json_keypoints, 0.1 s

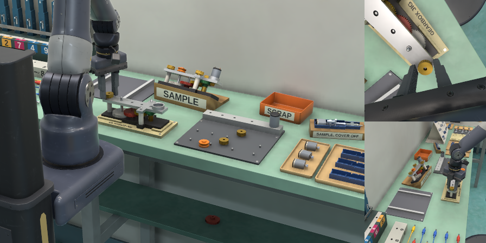R 385 91 78, 0 0 -100, -92 39 -1, 33. Base. Camera -1055 -851 782, 82 39 -42, 44 -90 1
{"arm": {"points": [384.7, 91.8, 197.9, 409.4, 81.1, 78.1, 361.1, 101.9, 77.8]}, "base": [0.0, 0.0, 0.000]}

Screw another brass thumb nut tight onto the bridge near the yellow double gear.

{"arm": {"points": [384.9, 84.4, 219.5, 409.6, 73.8, 99.6, 361.1, 94.2, 99.4]}, "base": [0.1, 0.0, 0.000]}
